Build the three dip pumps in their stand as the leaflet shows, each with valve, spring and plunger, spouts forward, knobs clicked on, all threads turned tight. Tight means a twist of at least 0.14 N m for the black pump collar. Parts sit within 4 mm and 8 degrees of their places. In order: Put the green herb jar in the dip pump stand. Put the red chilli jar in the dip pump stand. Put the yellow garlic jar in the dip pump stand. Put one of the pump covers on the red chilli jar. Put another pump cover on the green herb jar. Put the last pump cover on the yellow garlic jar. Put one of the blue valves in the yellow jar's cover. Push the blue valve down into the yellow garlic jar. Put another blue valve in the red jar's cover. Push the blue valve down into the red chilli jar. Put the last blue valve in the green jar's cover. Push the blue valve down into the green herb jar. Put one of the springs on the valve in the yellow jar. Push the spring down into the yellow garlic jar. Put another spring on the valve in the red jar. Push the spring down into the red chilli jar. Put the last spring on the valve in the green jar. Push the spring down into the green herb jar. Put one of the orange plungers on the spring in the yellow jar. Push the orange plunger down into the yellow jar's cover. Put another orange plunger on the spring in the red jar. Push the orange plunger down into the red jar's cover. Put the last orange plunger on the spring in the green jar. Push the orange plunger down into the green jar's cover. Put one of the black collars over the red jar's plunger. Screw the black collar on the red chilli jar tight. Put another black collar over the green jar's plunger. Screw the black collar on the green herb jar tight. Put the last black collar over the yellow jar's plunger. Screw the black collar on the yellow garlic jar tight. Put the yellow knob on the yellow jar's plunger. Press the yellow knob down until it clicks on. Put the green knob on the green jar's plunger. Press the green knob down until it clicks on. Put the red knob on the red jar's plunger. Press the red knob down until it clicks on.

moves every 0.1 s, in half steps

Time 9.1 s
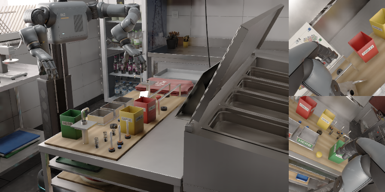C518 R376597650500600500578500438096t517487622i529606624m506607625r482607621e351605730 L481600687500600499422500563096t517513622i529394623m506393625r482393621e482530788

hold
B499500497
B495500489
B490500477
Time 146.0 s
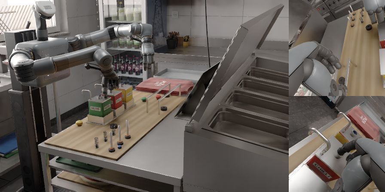C518 R452626655498600492529509595059t516494623i528598625m506544575r487540566e366582603 L500601700500600500486500599036t517479624i526427624m506427624r487460567e450564797

R500504496
R499492498
R500478500
R500468500
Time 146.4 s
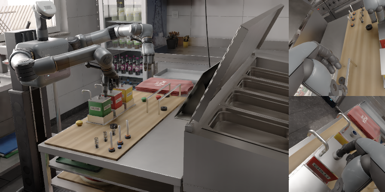C518 R452624655497599490529511595056t516494623i528591626m506544575r487540566e367581604 L500602700499600500486500599036t517479624i526427624m506427624r487460567e450564797

R498464501i500498500
R498470501i500501500e501478502
R500484500i500503499e501484502
Ri501507499e503498501
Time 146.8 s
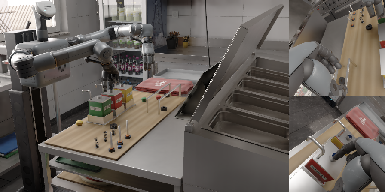C518 R452618655497599489529512595056t516494623i527590626m506544575r487540566e367577604 L500602700499600500486500599036t517479624i526427624m506427624r487460567e450565797

Ri501507499
hold
R498502497t501505500i500499499e497510499 Le501514497
R503496482499506498500t500509499i499492497
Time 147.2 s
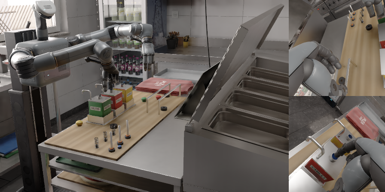C518 R452618655497599489529512595058t516495623i528596625m506544575r487540566e368578604 L500602700500600500486500599036t517479624i526427624m506427624r487460567e450564797

R508492461500514500500t500512494i499489494
R512486436502524499500t500514487i499488488
R513486414501532497500t500513486i499488486
R517484400502536496500t500511490i499489490
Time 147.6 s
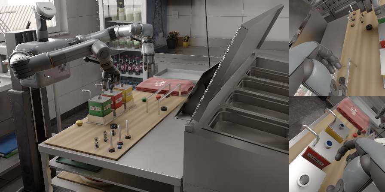C518 R454616642496599490545511589033t517512612i527580614m506544575r487540566e363578602 L500601700499600500486500599036t517479624i526427624m506427624r487460567e450565797

R517486398502536496500t500510495i499490495
R517490398501536497500t501506499i500497500
R518492399501536497500t501503499i500497499m500500499r500500499e484492496
R518496399501536497500t500499500i500498500m500500501r500500501e489492497
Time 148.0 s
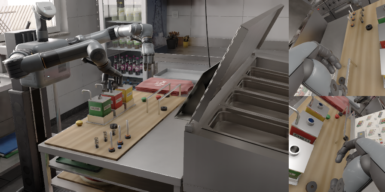C518 R458613620496600493568508573020t517521608i526572609m506544575r487540566e358577601 L500601700499600500486500599036t517479624i526427624m506427624r487460567e450565797

R517498398501538497500t500502500i500496500m500500501e495494499
R517500398501538497500i500497500r500500501
R519498397501536497500t500500499i500499500m500500499
R517500398501536497500t500502499i500497499m500500498r500500498
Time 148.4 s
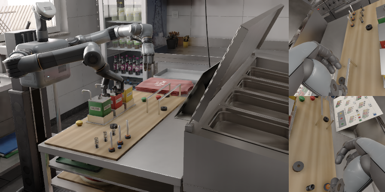C518 R462613598496600495585506552017t517522608i526569609m506544575r487540567e359576601 L500601700499600500486500599036t517479624i526427624m506427624r487460567e450565797

R517502398501536497500t500501500i500499500m500500499r500500499
R517502398498536497500t500501500i500498499
R519504401498536497500t500502499i500498499m500500498r500501498
R516512412501538497500t500501500i500501500m500500501r500500501
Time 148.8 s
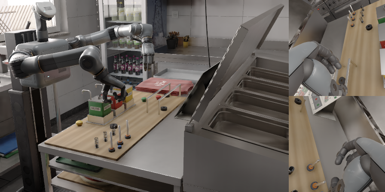C518 R466613575497600497596504526015t518524607i526566608m506544574r487540566e364577603 L500601700499600500486500599036t517479624i526427624m506427624r487460567e450565797

R514528428501538497500
R511550447501536497500e505512504
R506570466501536497500
R503588485500536496500
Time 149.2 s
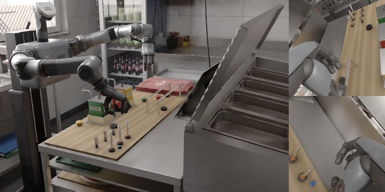C518 R468623563498600499600502499014t518525608i526568609m506544575r487540567e367580603 L500602700499600500486500599036t517479624i526427624m506427624r487460567e450565797

R501600495500536496500
R500602500501534497500
R501596502501530497500
R501576502501518497500
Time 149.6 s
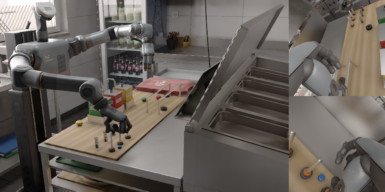C518 R468645562500600500596500474014t518525608i526568609m506544575r487540567e362588602 L500601700499600500486500599036t517479624i526427624m506427624r487460567e450565797

R499552503e503514501
R498526501
hold
hold
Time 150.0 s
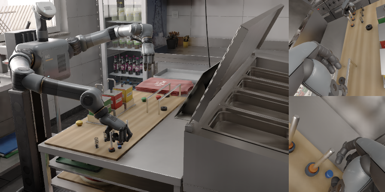C518 R468652563501600500596499471014t518525608i526568609m506544575r487540567e362590602 L500602700499600500486500599036t517479624i526427624m506427624r487460567e450565797

hold
R506508499 L500500500
R508518498499500503500
R506526499
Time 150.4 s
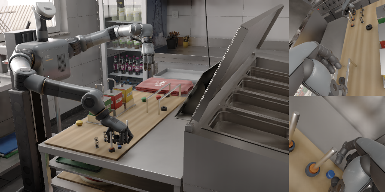C518 R469654562499600500596501471014t518525608i526568609m506544575r487540567e364591603 L500602700499600500486500599036t517479624i526427624m506427624r487460567e450565797

R502526499
R500522500
R500514500
R500506500
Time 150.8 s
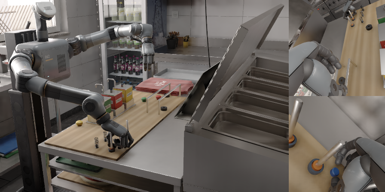C518 R469659562499600500596501471014t518525608i526568609m506544575r487540567e366594604 L500602700499600500486500599036t517479624i526427624m506427624r487460567e450565797

R500502500
hold
hold
Rt500505500i500495500
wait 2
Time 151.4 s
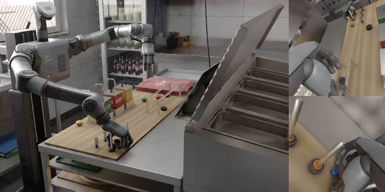C518 R470659562499600500596501471010t518528608i526565609m506544575r487540567e366594604 L500602700499600500486500599036t517479624i526427624m506427624r487460567e450565797

Ri500495500
Rt500501500i500495500
Rt500501500
Ri500500501
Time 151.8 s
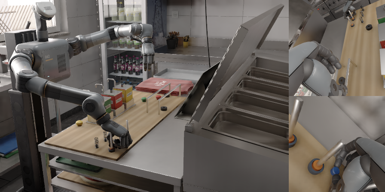C518 R470659562499600500596501471005t518529608i525560609m506544575r487540567e366594604 L500602700499600500486500599036t517479624i526427624m506427624r487460567e450565797

Rt500500499i500499499m500500499r500500499
Rt500501499i500498499m500500497r500500497
Rt500503499i500496498
Rm500500497r500500497
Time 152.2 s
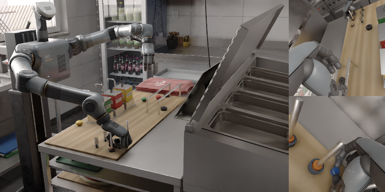C518 R470659562499600500596501471005t517530607i525559608m506544573r487540564e366594604 L500602700499600500486500599036t517479624i526427624m506427624r487460567e450565797

Rm500500497r500500497
Rm500500497r500500497
Rm500500497r500501498
Ri500498500
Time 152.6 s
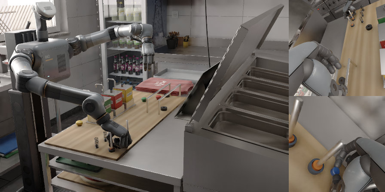C518 R470659562499600500596501471004t517530607i525559608m506544569r487540561e366594604 L500602700499600500486500599036t517479624i526427624m506427624r487460567e450565797

R500492500
R500480500t501502499
R500460500
R500440500
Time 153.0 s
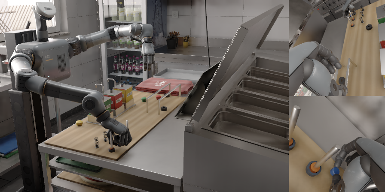C518 R470654562499600500596500471004t517530607i525559609m506544568r487541561e365592603 L500602700499600500486500599036t517479624i526427624m506427624r487460567e450565797

R498422504
R496408509500496500500
R492406523500490500500
R483420547500478500500e465458488 Le500500500
